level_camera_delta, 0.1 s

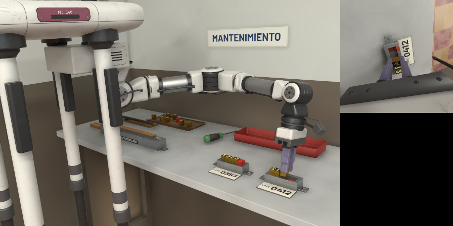R 326 419 886, -15 98 -14, -68 -21 -71, 21. Base. Camera 476, -1 25 97, 100 5 0

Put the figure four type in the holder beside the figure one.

R501503501500500500479
